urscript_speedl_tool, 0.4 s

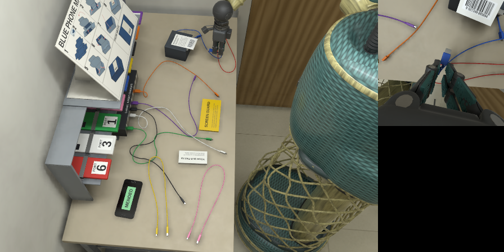R 139 1290 1222, -1 100 0, 27 0 96, 15. Base. Camera 1396, 0 85 52, 100 0 0

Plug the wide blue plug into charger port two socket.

speedl(in_tool([0.045, -0.238, 0.068, 0.00, 0.02, -0.41]), a=5)
rq_move(237)
set_base([0.000, 0.000, 0.000])
